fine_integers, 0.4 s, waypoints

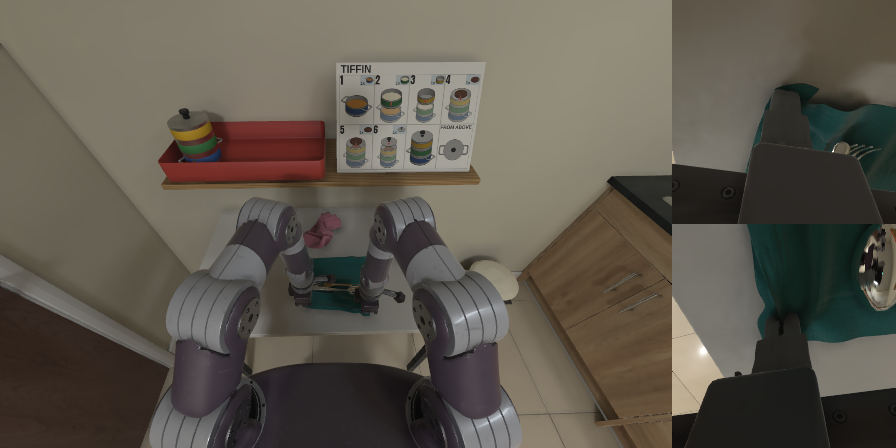R 371 -103 13, 1 0 -100, 100 -6 1, 2. L 394 101 14, -1 0 -100, 100 0 -1, 0. Base. Head 0 48. Camera 20 0 833, 67 0 -74, 0 -100 0
37131,-10337,1332,22815,21559,95,181,39357,10111,1393,-22094,-22148,98,0,0,0,0,-12,8380

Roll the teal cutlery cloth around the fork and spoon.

37174,-10360,1145,22808,21558,106,0,37865,10091,1321,-22113,-22152,83,0,-12,0,0,-15,8378
